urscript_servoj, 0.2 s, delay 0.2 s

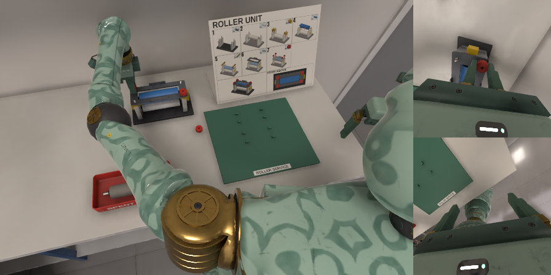R joints 107 49 -87 132 -115 114 -130, 350 -177 1068, 0 0 -100, -9 -100 0, 110. L joints 78 49 -51 48 107 -123 -37, 560 525 976, -1 0 -100, 95 30 -1, 24. Torso joints 330. Base. Camera -5 225 1584, 52 3 -85, 7 -100 0
servoj([1.8759, 0.8592, -1.5153, 2.2971, -2.0125, 1.9980, -2.2670]) # right
rq_move(0) # right
servoj([1.3598, 0.8520, -0.8891, 0.8358, 1.8610, -2.1514, -0.6459]) # left
rq_move(199) # left
set_torso([0.330])
set_base([0.000, 0.000, 0.0000])

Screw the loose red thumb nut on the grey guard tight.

servoj([1.8772, 0.8584, -1.5148, 2.2963, -2.0117, 1.9992, -2.2674]) # right
servoj([1.3553, 0.8437, -0.8628, 0.8202, 1.8567, -2.1670, -1.5359]) # left
rq_move(255) # left
set_base([0.000, 0.000, -0.0001])
